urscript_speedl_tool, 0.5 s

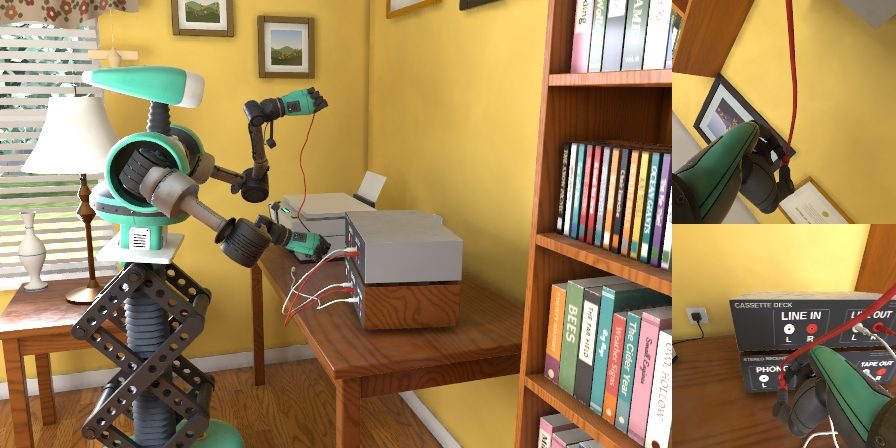R -49 493 1763, 37 74 56, 93 -25 -27, 2, tips 18 34 106, 18 57 108, 7 45 62, -10 43 56, -22 41 51. L -51 16 1854, 51 -26 82, -85 1 53, 2, tips 17 -34 107, 19 -57 108, 7 -45 64, -10 -43 57, -22 -42 51. Base. Camera 1380, 0 22 98, 100 0 0

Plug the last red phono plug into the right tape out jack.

speedl(in_tool([-0.022, 0.061, -0.121, -0.15, -0.05, -0.59]), a=5) # right
rq_move(254) # right
set_thumb([0.000, 0.000, 0.000]) # right
set_index([0.000, 0.000, 0.000]) # right
set_middle([0.000, 0.000, 0.000]) # right
set_ring([0.000, 0.000, 0.000]) # right
set_little([0.000, 0.000, 0.000]) # right
speedl(in_tool([0.000, 0.000, 0.000, 0.00, 0.00, 0.00]), a=5) # left
rq_move(255) # left
set_thumb([0.000, 0.000, 0.000]) # left
set_index([0.000, 0.000, 0.000]) # left
set_middle([0.000, 0.000, 0.000]) # left
set_ring([0.000, 0.000, 0.000]) # left
set_little([0.000, 0.000, 0.000]) # left
set_base([0.000, 0.000, 0.000])
